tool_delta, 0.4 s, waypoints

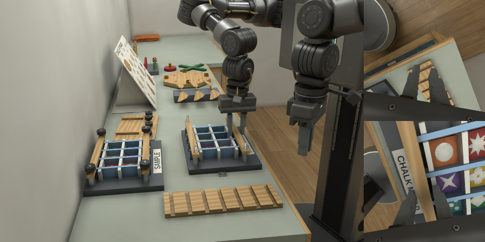R 157 478 1037, 0 100 1, -100 0 -8, 29. L 268 382 722, 0 100 0, -58 0 -81, 17. Base. Camera 1304, -1 39 92, 100 4 0

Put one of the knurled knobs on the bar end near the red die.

R478549475500500501500 L500500500 B500500500
